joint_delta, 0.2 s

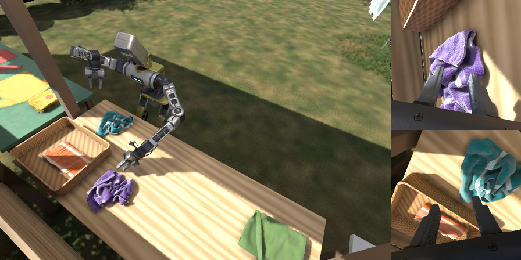R joints 124 43 -80 118 110 -103 29, 357 -144 1085, 31 -1 -95, -70 67 -24, 47. L joints 84 54 -91 64 125 -35 45, 666 329 883, 68 -46 -57, -47 32 -82, 37. Torso joints 307. Base. Camera 991 960 1936, -59 -29 -75, -50 86 6

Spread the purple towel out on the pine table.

L498492497500495515514500
